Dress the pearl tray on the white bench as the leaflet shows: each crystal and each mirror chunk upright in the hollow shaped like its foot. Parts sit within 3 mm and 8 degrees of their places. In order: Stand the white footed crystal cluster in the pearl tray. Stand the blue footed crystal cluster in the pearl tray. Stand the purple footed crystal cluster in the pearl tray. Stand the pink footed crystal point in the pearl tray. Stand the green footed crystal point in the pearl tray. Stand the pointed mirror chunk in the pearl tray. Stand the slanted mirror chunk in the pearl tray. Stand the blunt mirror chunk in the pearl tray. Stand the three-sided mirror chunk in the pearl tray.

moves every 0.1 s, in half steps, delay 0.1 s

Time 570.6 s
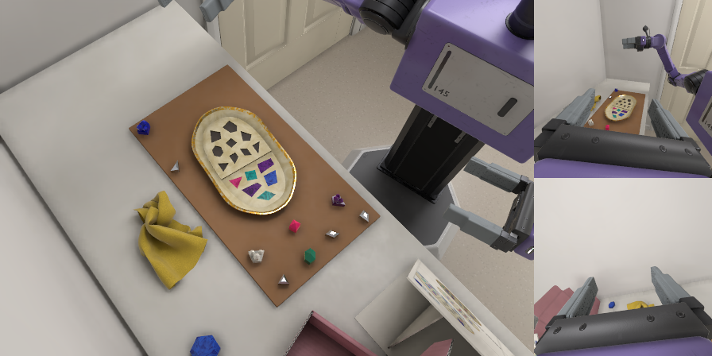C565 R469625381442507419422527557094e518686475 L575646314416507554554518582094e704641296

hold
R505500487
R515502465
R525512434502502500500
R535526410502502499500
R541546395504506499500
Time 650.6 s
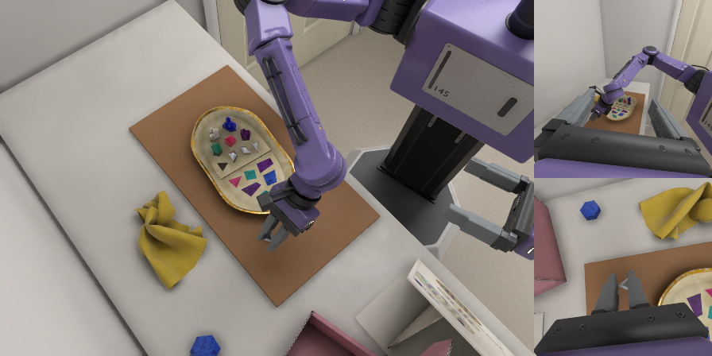C565 R502713315457582463438503579020e501640408 L575646314416507554554518582094e704641296

R439490646502562492500
R441496646502560492500
R441500644501556494500
R445506637500550494500
R454510620499538496500
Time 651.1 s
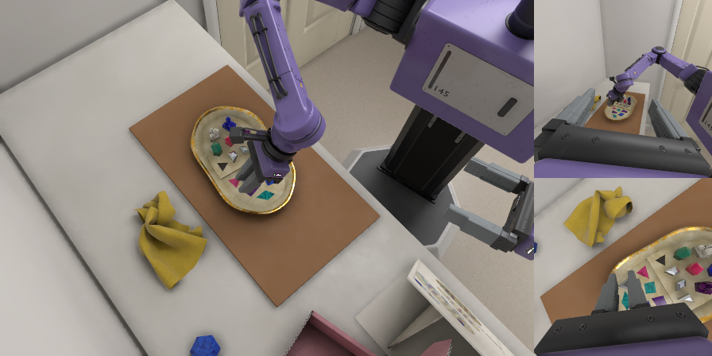C565 R490711346450585484478506597020e499640431 L575646314416507554554518582094e704641296

R463514598501526496500
R477510560
R489506528
hold
R500502500500502500500
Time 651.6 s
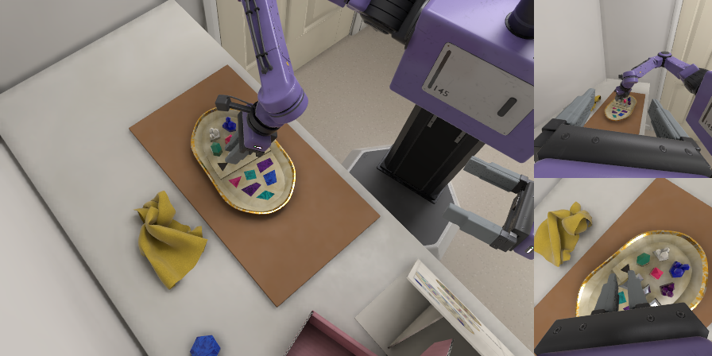C565 R483713362450586491493506600020e500648448 L574646314416507554554518582094e704641296

hold
hold
R484502500
R468508496
R460522496
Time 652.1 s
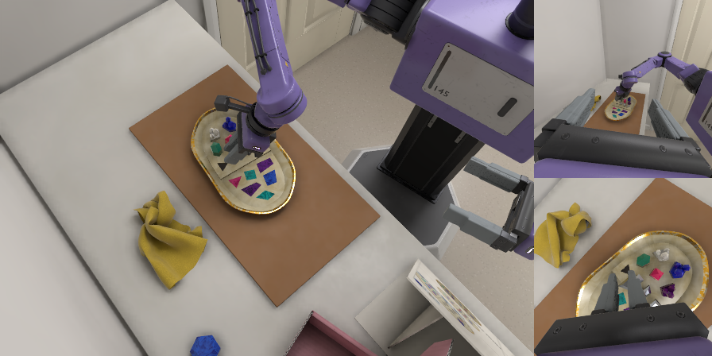C565 R482713362450586491494507600020e500648448 L575646314416507554554518582094e704641296

R462536497
R474542498
R488540499
R496532499500502500500
R500522500
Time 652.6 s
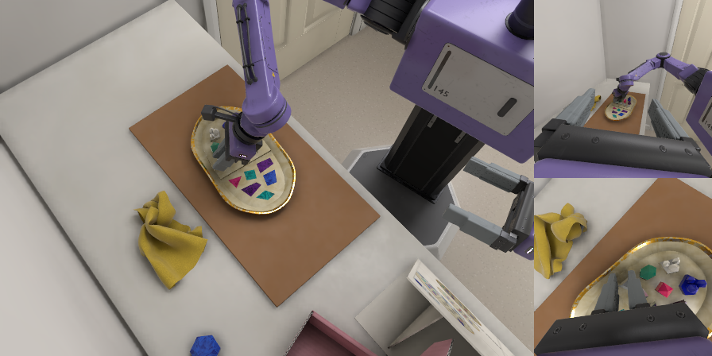C565 R476721361450586491494506600020e499650446 L574646314416507554554518582094e704641296

R495512503
R493504504500500502500
R493502504504500507500
R498500501507500514500
R502502499510500519500
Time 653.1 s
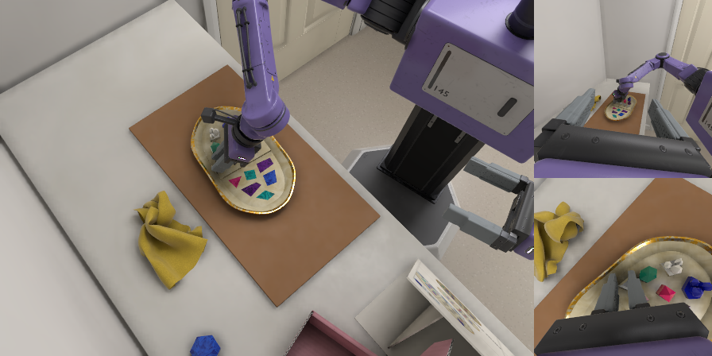C565 R475723361448585493494505600020e499650446 L575646314416507554554518582094e704641296

R504504499510500519500
R504504499507500514500
R502504499
R502502499
hold
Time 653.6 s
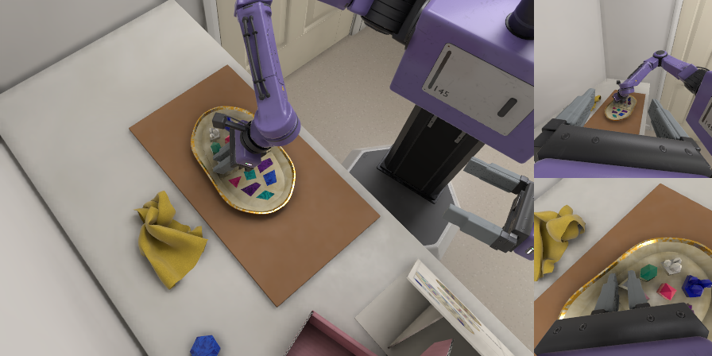C565 R476724361439580497494499600020e498647439 L575646314416507554554518582094e704641296

hold
R500502500500500498510
R500502500500500498507
hold
hold
R500498500
